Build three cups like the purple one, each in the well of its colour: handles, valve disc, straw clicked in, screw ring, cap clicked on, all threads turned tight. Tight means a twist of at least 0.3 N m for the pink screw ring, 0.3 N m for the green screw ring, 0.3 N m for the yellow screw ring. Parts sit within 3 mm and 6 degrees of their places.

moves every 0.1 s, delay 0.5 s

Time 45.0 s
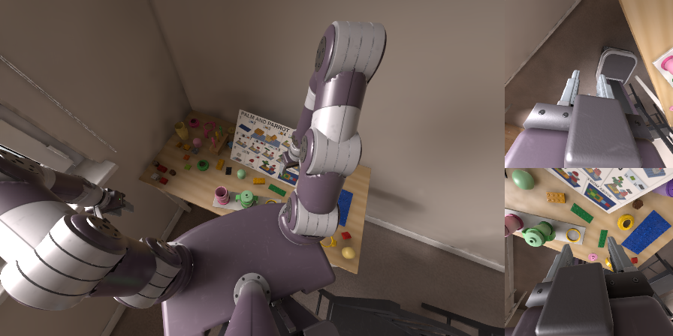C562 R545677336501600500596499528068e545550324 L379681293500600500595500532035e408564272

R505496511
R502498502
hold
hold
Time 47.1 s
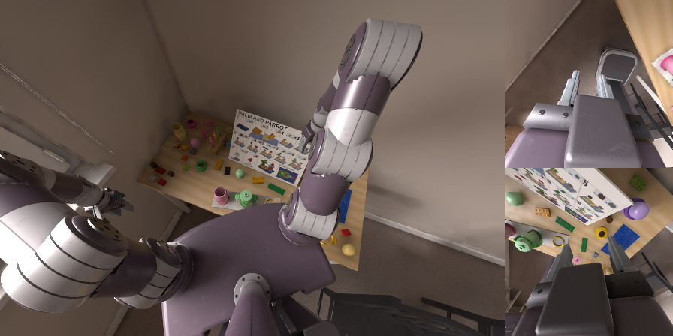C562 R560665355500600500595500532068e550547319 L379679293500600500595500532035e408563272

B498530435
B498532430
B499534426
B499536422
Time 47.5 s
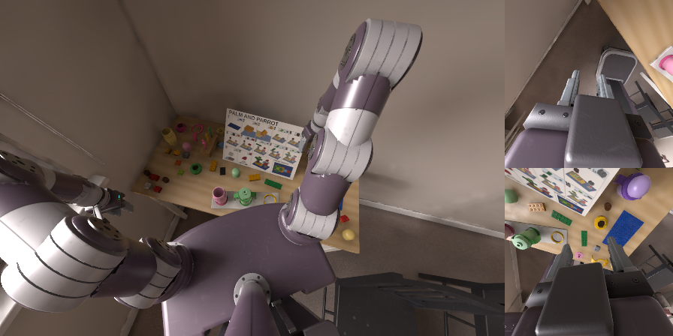C562 R560664355500600500595500532068e550547318 L379679293500600500595500532035e408563273

B498537420
B498538418
B499539416
B499539415
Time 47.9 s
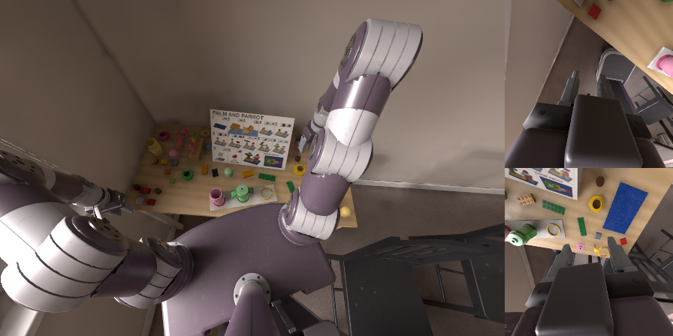C562 R560664356500600500595500532068e550547320 L379679293500600500595500532035e409563272

B499539415
B499539416
B499539417
B498537418
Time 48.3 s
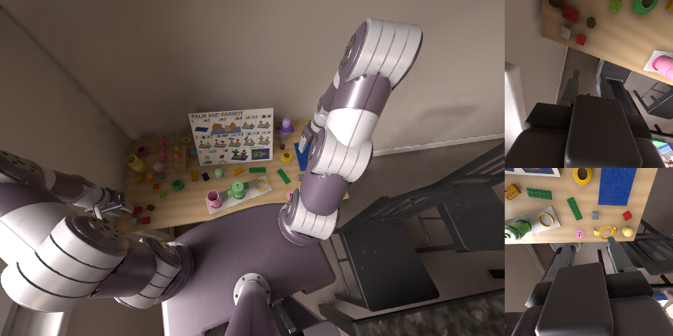C562 R560664356500600500595500532068e550547321 L379679293500600500595500532035e409563272

B498536421
B499535425
B499533429
B498531433
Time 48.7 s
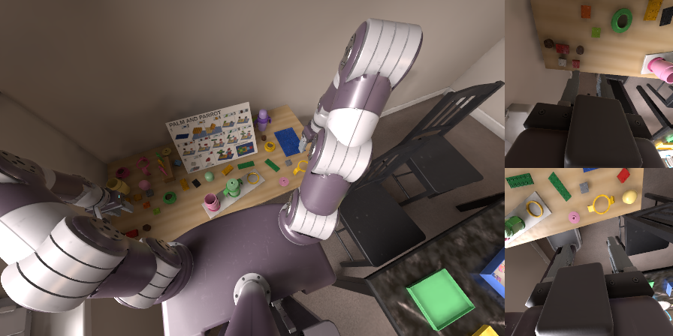C562 R560664356500600500595500532068e550547318 L379679293500600500595500532035e408563274

R500500500500499500500 B498529437
B499526443
R501499499 B499523449
B498520455
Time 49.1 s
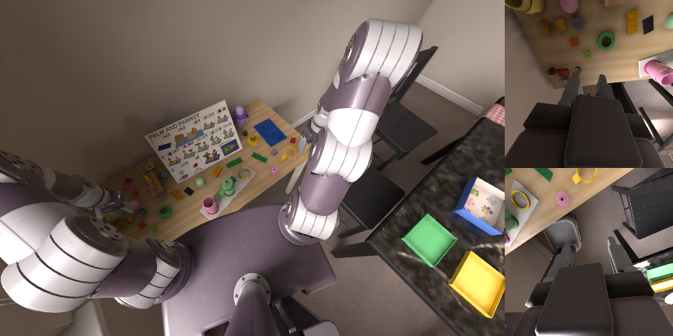C562 R561664356500600500595500532068e550547321 L379679293500600500595500532035e409563272

B498518462
B499514469
B499511476
B499507484
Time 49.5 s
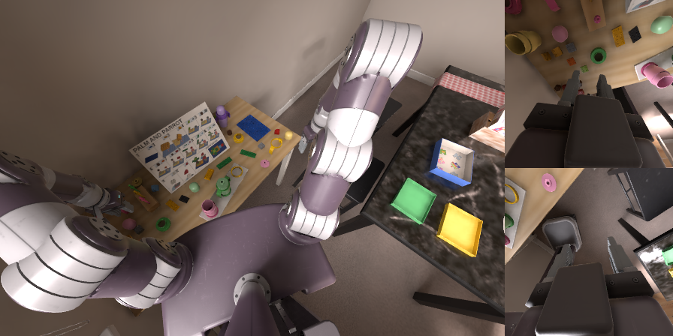C562 R561664356500600500594500533068e551547321 L379679293500600500595500532035e409563272

B500504492
hold
hold
hold
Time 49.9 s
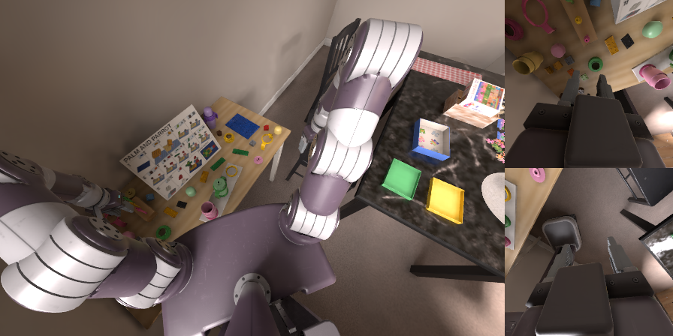C562 R561664356500600500594500533068e551547320 L379679293500600500595500532035e409563272

hold
hold
L490506499500498500540
L478514499500497500540
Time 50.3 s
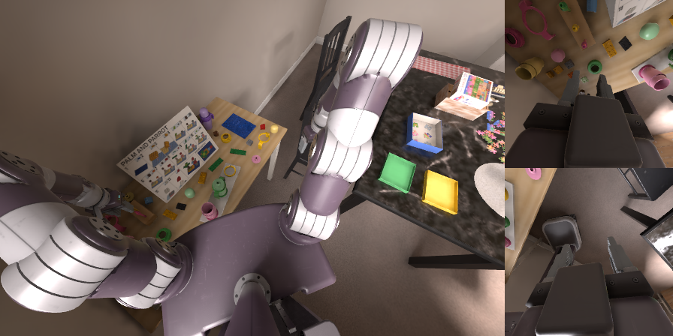C562 R561664355500600500594500533068e550547320 L379679293500600500595500532035e409563271

L465522499500495500540
L456527498500493500512
L451530498500493501500
L450532498500493501500
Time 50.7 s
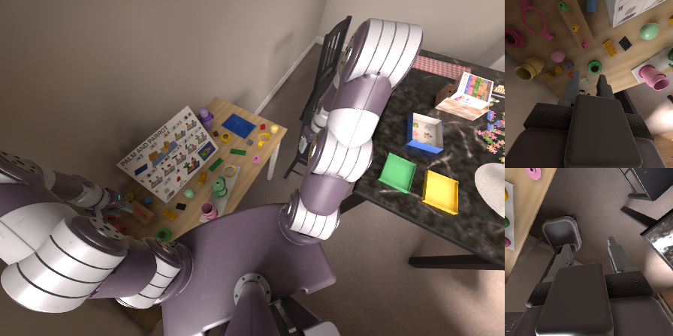C562 R560664355500600500594500533068e550547320 L376681293500600500594500534058e407564272

L452535498500492501500
L454538498501493501500
L458540498501494501500
L463540498500494502500
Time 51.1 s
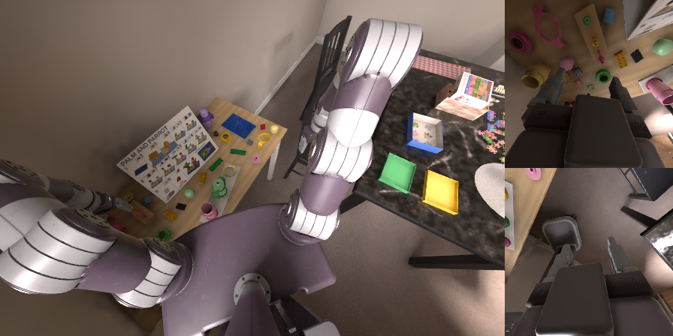C562 R561664355500600500594500533068e550547320 L358693293501600500591499543085e395577273

L471533498500495502500
L479523499500497502500
L488512500
hold
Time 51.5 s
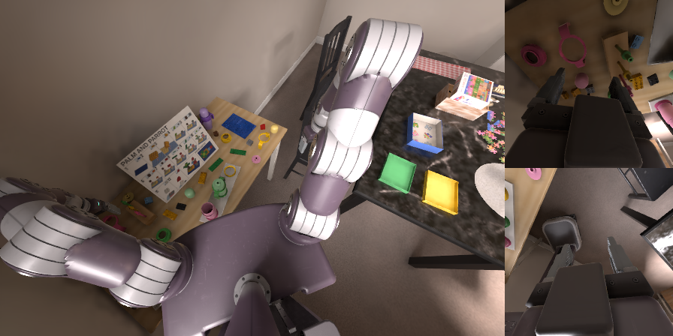C562 R561664355500600500594500533068e551547320 L341707292502600500586498551085e382598273

hold
hold
hold
L501499499
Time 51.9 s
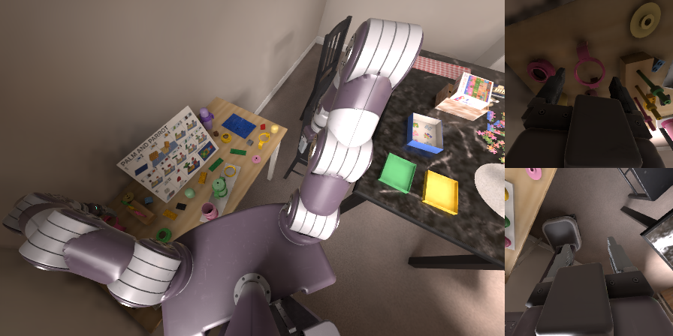C562 R561664355500600500594500533068e551547320 L332718292501600500584500555085e378613273

L502498499
hold
hold
hold
L505507499500499500500
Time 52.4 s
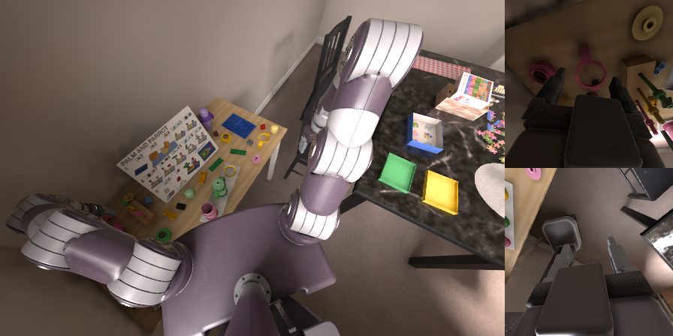C562 R561664355500600500594500533068e550547320 L331718292500600500584500555085e378613273

L508516498
L507520498
L503518499501500500500
L501511499
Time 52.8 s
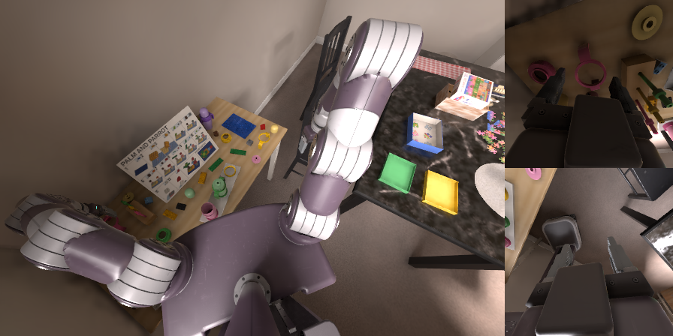C562 R561664355500600500594500533068e550547320 L331718292500600500584500555085e378613273

hold
hold
L501499499500500500460
L501499500500500500460
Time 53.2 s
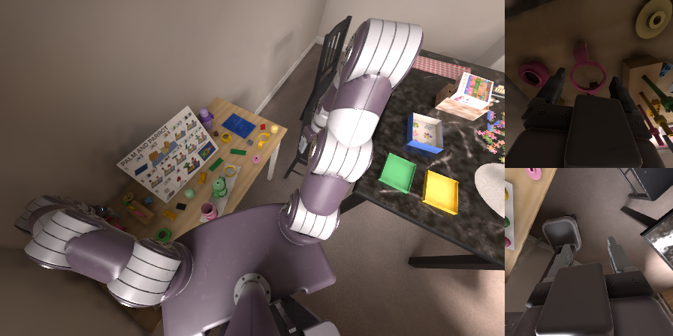C562 R561664355500600500594500533068e551547320 L334725292500600500583500555085e378618273

L501499500500500500460
L501498500500500500490
L501498499500500500490
L500499499500500500490
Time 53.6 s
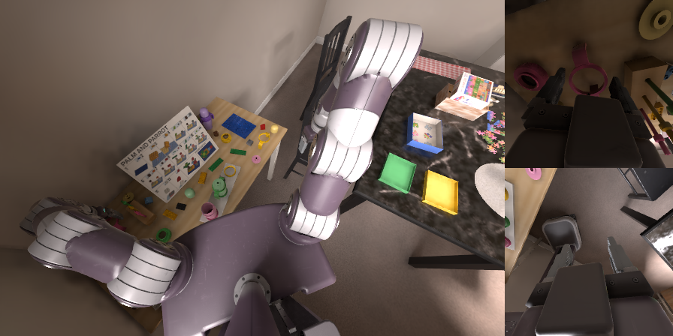C562 R561664355500600500594500533068e550547320 L334727292500600500583499555085e378620273

hold
hold
hold
hold
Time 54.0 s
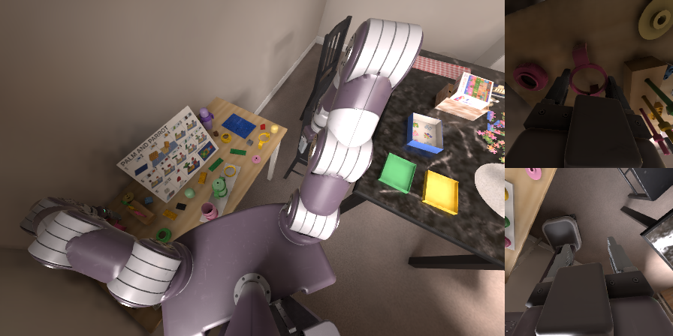C562 R561664355500600500594500533068e551547320 L334727292501600500583499555067e378619273

hold
L501485499
L502470500
L507459500500502500500
L514455501500504500500
L525451502500507500500
L536450503500511499500
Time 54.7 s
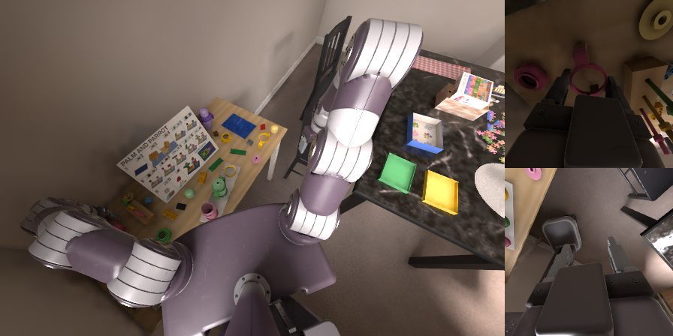C562 R561664355500600500594500533068e551547320 L334726291501600500583499555067e378618273

L544452503500513499500
L549457504499514499500
L555470505499517499500
L561484506500519498500
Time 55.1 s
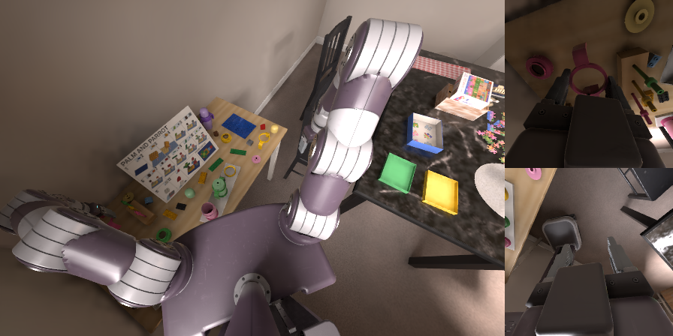C562 R561664355500600500594500533068e551547320 L337709292499600501585500552067e382597273

L564494506500519498500
L564498505500519499500
L565500505500520499500
L565501505500520499500
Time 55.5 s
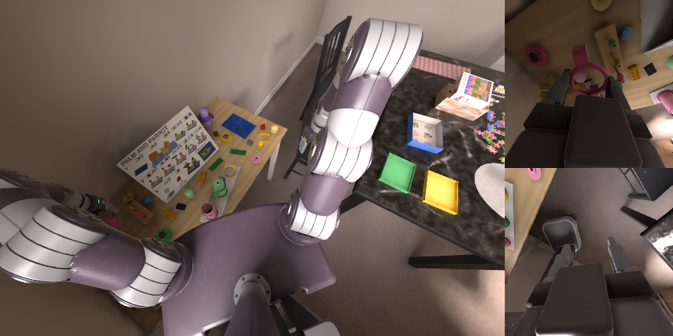C562 R561664355500600500594500533068e550547320 L356690294499600500594501535067e395576274

L565503506500520499500
L565503506500520499500
L565503505500520499500
L564503505500520499500
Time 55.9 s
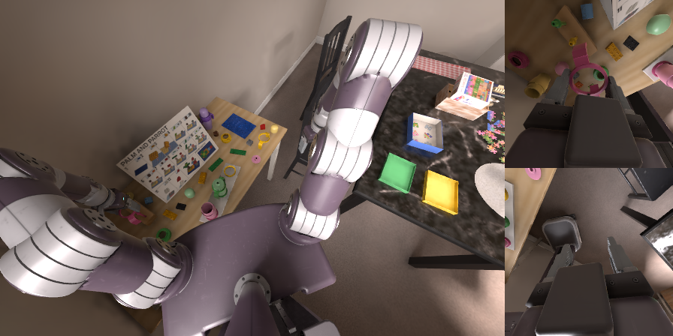C562 R561664355500600500594500533068e550547320 L382688297499600500600501507067e409568277

L564503505501520498500e541500510
L564503505501520498500e542501509
L561505504500518499500e542504509
Re500500501 L554509504500516499500e539509508
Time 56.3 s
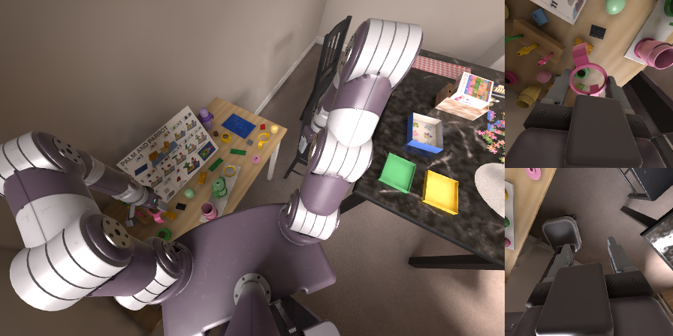C562 R560664355500600500594500533068e550547320 L409689300499600500598501478067e424566283

Re500500502 L538516503500512499500e527516507
Re501498501 L521523501500507499500e515523506
Re500499501 L508528500e506528503
Re499500501 L502527499e502528501
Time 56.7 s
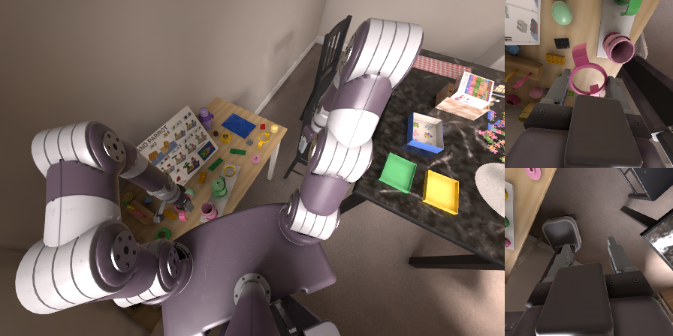C562 R560664355500600500594500533068e550547320 L439691303499600500586501449067e442566288

L500517498e500517500
Le500505500
L500500499
hold
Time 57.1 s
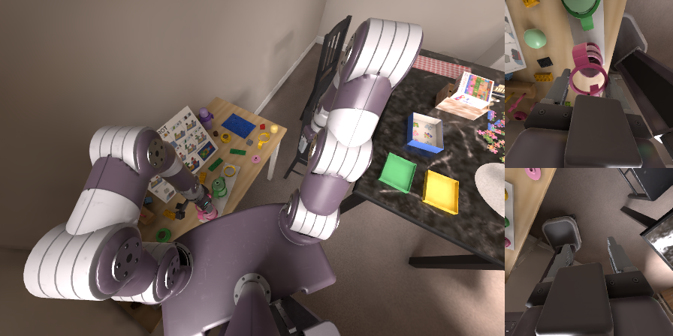C562 R560664355500600500594500533068e550547320 L450699305500600500579500439067e449576291

hold
L499500499497500500500
L499501500494501500500
L499502500493501500500
